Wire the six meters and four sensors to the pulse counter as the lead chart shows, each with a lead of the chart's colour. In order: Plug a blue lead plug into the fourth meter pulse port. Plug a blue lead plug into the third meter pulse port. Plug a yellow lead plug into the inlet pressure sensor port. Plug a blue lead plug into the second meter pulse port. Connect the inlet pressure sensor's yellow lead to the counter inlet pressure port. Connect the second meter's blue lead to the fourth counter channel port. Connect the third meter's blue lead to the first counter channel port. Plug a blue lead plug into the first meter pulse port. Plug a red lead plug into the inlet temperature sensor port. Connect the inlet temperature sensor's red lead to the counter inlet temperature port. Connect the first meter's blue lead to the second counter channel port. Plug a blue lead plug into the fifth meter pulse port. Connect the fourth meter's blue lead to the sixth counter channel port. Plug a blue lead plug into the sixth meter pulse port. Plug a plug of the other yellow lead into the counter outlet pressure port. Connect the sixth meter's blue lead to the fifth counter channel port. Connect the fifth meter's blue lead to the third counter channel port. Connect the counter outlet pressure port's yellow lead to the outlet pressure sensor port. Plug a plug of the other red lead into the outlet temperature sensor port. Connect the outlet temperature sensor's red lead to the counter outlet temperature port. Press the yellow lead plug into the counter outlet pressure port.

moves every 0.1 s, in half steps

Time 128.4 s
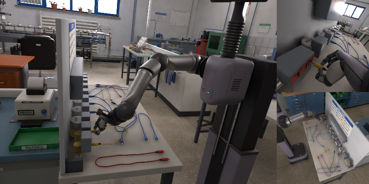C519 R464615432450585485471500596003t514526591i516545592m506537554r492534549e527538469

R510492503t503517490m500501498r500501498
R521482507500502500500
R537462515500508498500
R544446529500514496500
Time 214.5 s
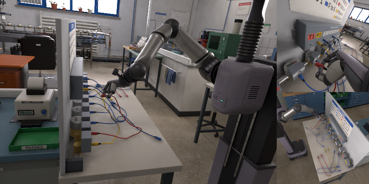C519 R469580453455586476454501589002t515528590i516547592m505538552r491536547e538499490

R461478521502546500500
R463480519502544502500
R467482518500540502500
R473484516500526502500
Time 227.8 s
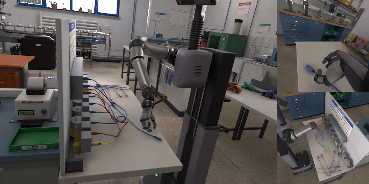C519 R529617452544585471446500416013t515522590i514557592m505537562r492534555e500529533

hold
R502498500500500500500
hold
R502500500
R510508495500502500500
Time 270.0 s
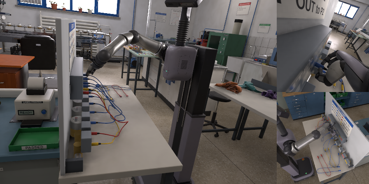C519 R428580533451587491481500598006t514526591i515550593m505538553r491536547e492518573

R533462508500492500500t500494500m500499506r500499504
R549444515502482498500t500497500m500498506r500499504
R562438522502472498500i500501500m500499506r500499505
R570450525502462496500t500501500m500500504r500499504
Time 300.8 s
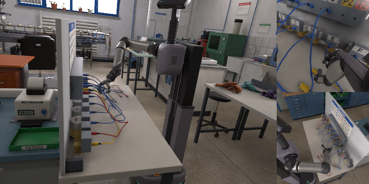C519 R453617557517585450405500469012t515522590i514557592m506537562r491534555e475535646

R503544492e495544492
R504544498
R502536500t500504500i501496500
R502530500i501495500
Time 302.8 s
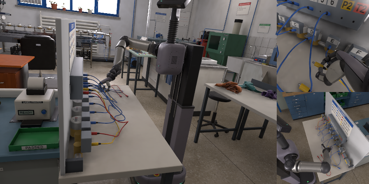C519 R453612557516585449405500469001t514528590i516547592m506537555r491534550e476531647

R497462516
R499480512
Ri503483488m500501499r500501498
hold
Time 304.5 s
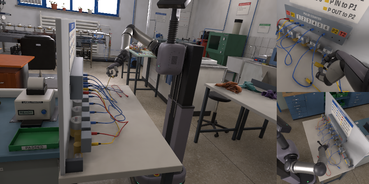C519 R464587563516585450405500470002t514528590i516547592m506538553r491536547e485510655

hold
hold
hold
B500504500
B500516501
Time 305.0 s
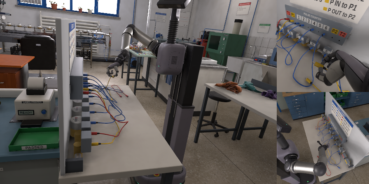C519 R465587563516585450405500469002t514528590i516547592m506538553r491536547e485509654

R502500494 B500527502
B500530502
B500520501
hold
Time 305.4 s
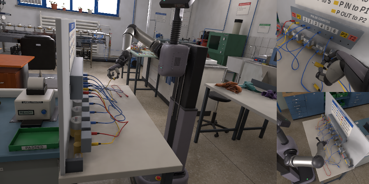C519 R468587549517585451405500469002t514528590i516547592m506538553r491536547e488509643

hold
hold
hold
hold
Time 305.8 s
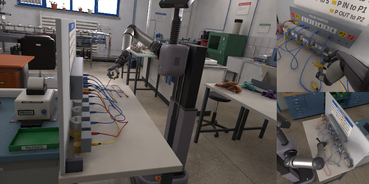C519 R467587552517585450405500469002t514528590i516547592m506538553r491536547e488509644

hold
hold
hold
R502498500500508500500
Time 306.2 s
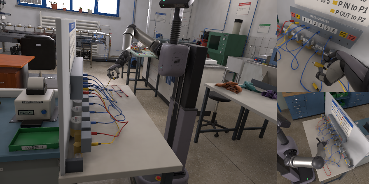C519 R467587552517585450405500469002t514528590i516547592m506538553r491536547e488509643

R502498498500516500500
R500496496500528500500
R496494496502536500500
R490490497502542500500
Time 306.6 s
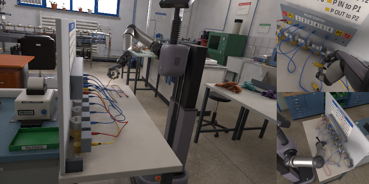C519 R467587551509585448401501483002t514528590i516547592m506538553r491536547e487509641

R482486495502544502500
R474480494502546502500
R470478494502546502500
R466476494502544500500
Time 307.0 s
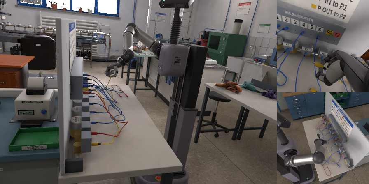C519 R462584551494586449401500511002t514528590i516547592m506538553r491536547e487507634

R464476495502544500500e499492460
R463474493500544500500
R463476493500544500500
R461474493502544500500
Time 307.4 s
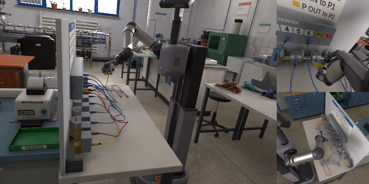C519 R455580550483586452406501535002t514528590i516547592m506538553r491536547e487505627

R461474493502544500500
R463474493502546500500
R463474493502546500500
R463474493502544500500t503518489
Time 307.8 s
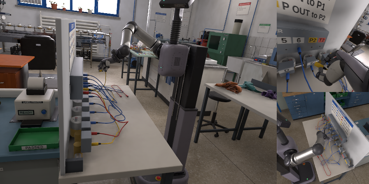C519 R447575549469586460422500562002t514528590i516547592m506538553r491536547e487505618

R461474493500544500500
R463476493500544500500
R465480492500544500500
R467488492502544500500
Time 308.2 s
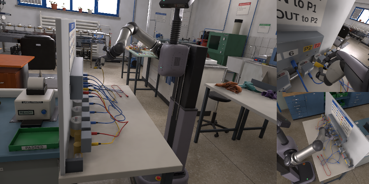C519 R439571548460587471442501581002t514528590i516547592m506538553r491536547e488506610

R471500492502546500500
R475520492502546500500
R477534492500544500500
R483544493500540500500
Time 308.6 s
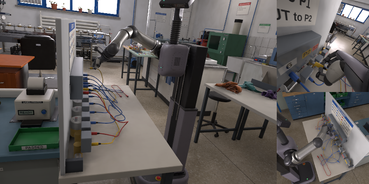C519 R434574547454587484467500594002t514528590i516547592m506538553r491536547e487513598

R488544495500536500500
R494532496500524500500
R498518498500512500500
R500508500
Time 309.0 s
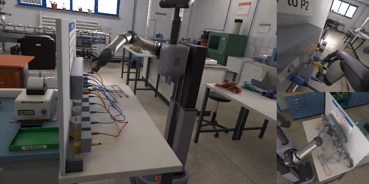C519 R432580547452587492483500599002t514528590i516547592m506538553r491536547e488521592

hold
R502500500500500502500
hold
hold
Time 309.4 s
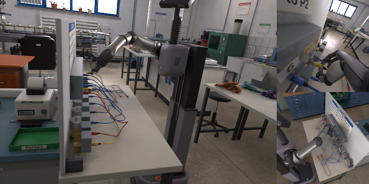C519 R432581547452587492483500599002t514528590i516547592m506538553r491536547e488521591

R502498500500500500500
hold
R500498500
R492498501
R484498501
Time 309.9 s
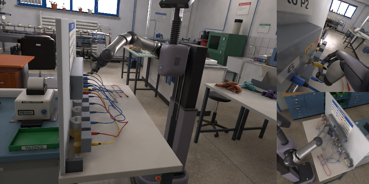C519 R432581547452587492483500599002t514528590i516547592m506538553r491536547e488521591

R480498499
R480498495
R480498495
R482498495
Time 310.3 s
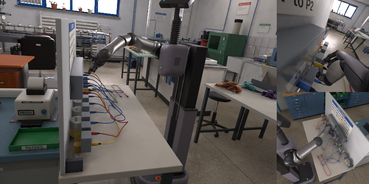C519 R428581547452587492483500599002t514528590i516547592m506538553r491536547e488524589

hold
hold
R496500498
hold
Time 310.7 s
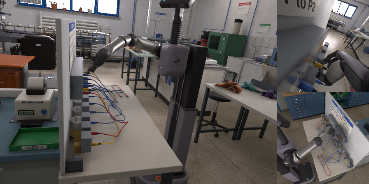C519 R426581546452587492483500599002t513529590i516547592m506538553r491536547e488525589

hold
R494498494t504520487i504480485
R491498493t505523485i505478482
R487498491t505524484i505477481
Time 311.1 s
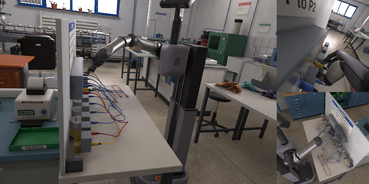C519 R426581546452587492484500599001t513529590i515547592m506538553r491536547e488525588

R485500491
R483500491
R481500491
R481500491
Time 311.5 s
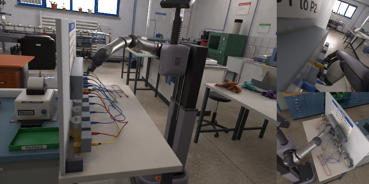C519 R425580546452587492484500599000t512530590i515548593m506538553r491536547e489527586

R481502491
hold
R489500493
R496500496
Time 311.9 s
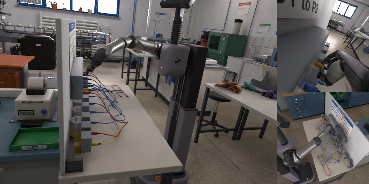C519 R424580546452587492484500599000t512530590i515548593m506538553r491536547e489528586

R502500500
R506500502
R508500503
hold
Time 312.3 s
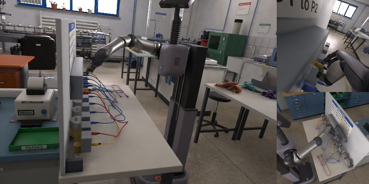C519 R425581546452587492483500599001t513529591i516547593m506538553r491536547e488526588

R506498502
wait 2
Rt503519488i504481486
R504498500t501507496i501493496
R502496500t500499500i500501500
R504494500t500498500i500502500
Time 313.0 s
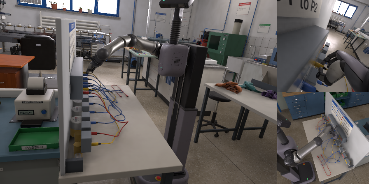C519 R425581546452587492483500599002t514529591i515547593m506538553r491536547e488525588

R506486502t500497500i500503500
R510474503t500496499i500504499
R519448509t500493500i499509499m500499504r500499504
R527432516t501496500i499507499m500500505r500498505
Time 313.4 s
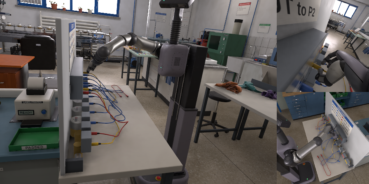C519 R426577547452587492483500599009t513524590i515553592m506538554r491536547e488522590

R529448536m500500505r500498506
R524482558m500500505r500499505
R518524581m500499504r500500504
R513552595i500499500m500499504
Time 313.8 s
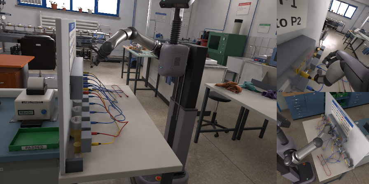C519 R430572556451587492483500599013t514522591i514557592m506537560r491534554e487513600

R513568601
R513572603500502500500
R513574601500506500500
R513574601500514500500
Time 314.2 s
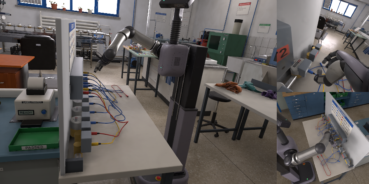C519 R432584574451587492484500599012t514522591i514556592m506536562r491534555e483513615

R513574599500526502500
R513574599500538502500
R513572593500544504500
R512572583502544504500
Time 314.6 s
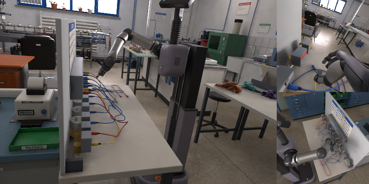C519 R434598592449586502504501600012t514522591i514556592m506536562r491534555e481518622

R508574560502542504500
R507576536502538502500
R505564516502526502500
R504544504500514500500
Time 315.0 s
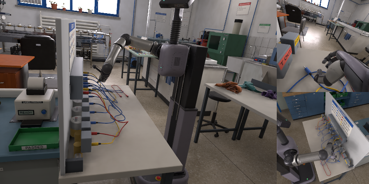C519 R435611601450585515527500596012t514522591i514556592m506536562r491534555e478528621

R502522500
hold
R502500498
hold
hold
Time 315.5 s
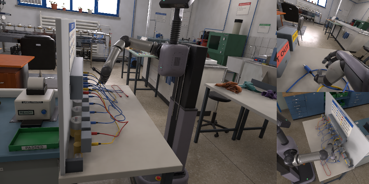C519 R435615601450585515529500596012t514522591i514556592m506536562r491534555e478530620

R494502500496506496500
R486506501491512493500
R480510501487518489500
R478514502483518487500
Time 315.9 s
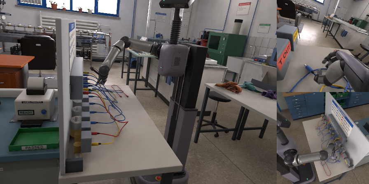C519 R433616601455588515535503594012t514522591i514556592m506536562r491534555e477532620

R474522502481520485500
R470532504479522485500
R474536502481518487500
R480536501485512493500t500504500i500496500
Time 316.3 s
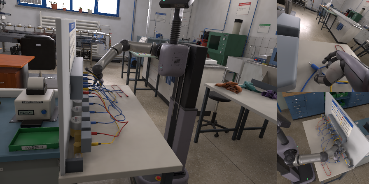C519 R428621602464593509547510587012t514522591i514556592m506536562r491534555e477539621

R488528501492506497500t500505500i500495500
R494520500i500495500
R500510500i501495500
Rt500502500i501495500
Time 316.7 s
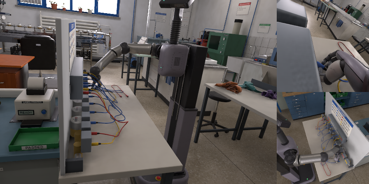C519 R426626602466594506550512586006t514526591i515552592m506536562r491534555e477543620

Ri501495500
R502498500t500499500i500499500
Rt501504497i501495496m500500499r500500499
Rt502511494i502489493m500500497r500500497
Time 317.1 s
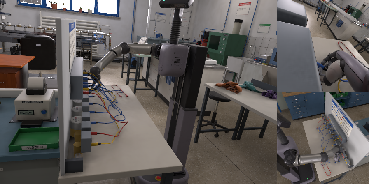C519 R427626602466594506550512586004t514526591i516548592m506536562r491534555e477543620

R502494500t502516491i503486490
R502486500t502514492m500500497
R504474500t502516492i503485491m500500497r500500498
R510464497r500500498
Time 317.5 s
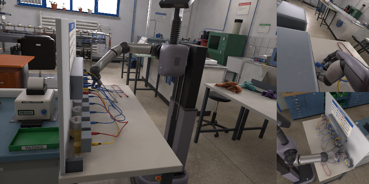C519 R426624602466594506550512586002t515528590i515547591m506536559r491534552e477542620

R518452499m500500497r500500498
R522444498t502516491i503485490r500500498
R526446500
R524454500m500500498r500501498
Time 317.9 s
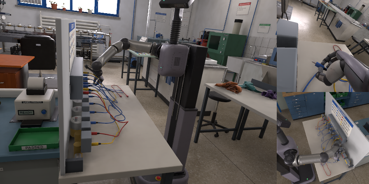C519 R430615602466594506550512586002t515528590i516547592m506536556r491534550e477534624

R518472499
hold
Rm500501498r500501499
hold
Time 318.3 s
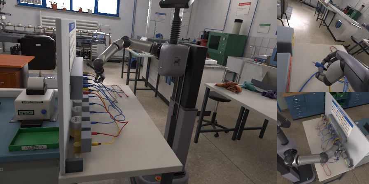C519 R432612602466594506550512586002t515528590i516547592m506537554r491535548e478532626

hold
R506488500i503484489r500501499
R512476501
R524450504
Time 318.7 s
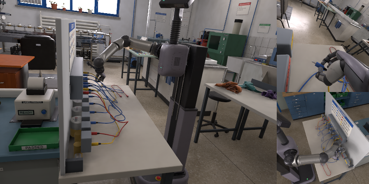C519 R432610602466594506550512586002t515528590i516547592m506538553r491536547e478530627

R539428509
R551414512
R555418514
R547436511
